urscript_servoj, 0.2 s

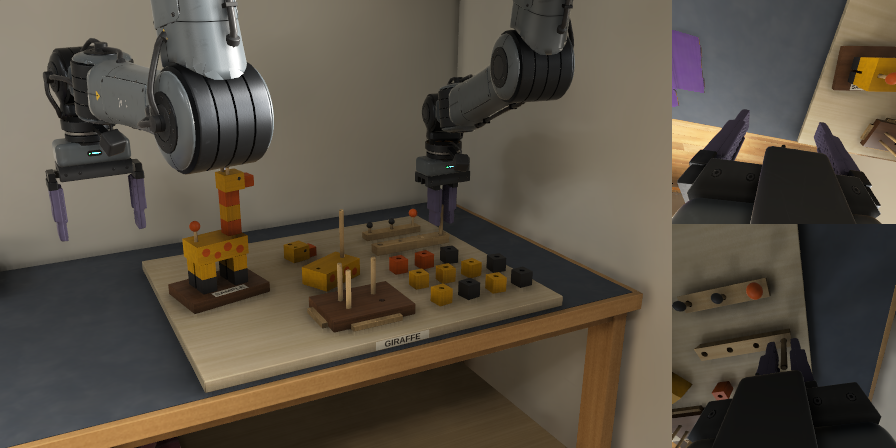R joints 6 2 15 69 -2 -75 -11, 433 -350 69, 0 0 -100, -4 -100 0, 20. L joints -18 -3 10 114 1 -96 -12, 320 300 200, 0 0 -100, 0 -100 0, 94. Torso joints 771. Base. Camera -684 421 522, 85 -41 -33, -44 -90 -2
servoj([0.0970, 0.0312, 0.2564, 1.2120, -0.0268, -1.3157, -0.1923]) # right
rq_move(201) # right
servoj([-0.3162, -0.0538, 0.1715, 1.9960, 0.0252, -1.6752, -0.2047]) # left
rq_move(0) # left
set_torso([0.771])
set_base([0.000, 0.000, 0.0000])

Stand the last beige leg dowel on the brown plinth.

servoj([0.1030, 0.0331, 0.2557, 1.1836, -0.0268, -1.2909, -0.1923]) # right
rq_move(220) # right
set_base([0.000, 0.000, -0.0001])
